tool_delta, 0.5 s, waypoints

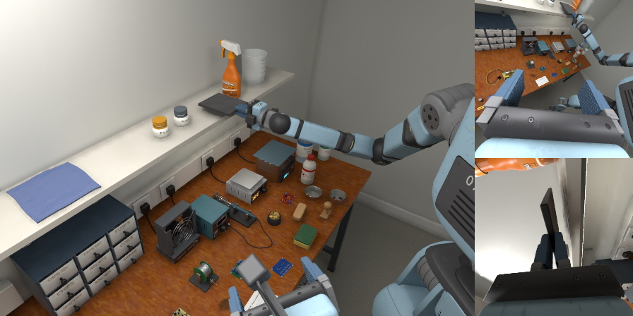R 18 575 1110, -80 1 60, 0 100 -1, 9. L 54 396 254, -16 39 91, 93 -25 28, 94. Camera 1027, 1 58 81, 100 -1 0

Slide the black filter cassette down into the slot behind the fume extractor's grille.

R486433401447499500491 L500500500
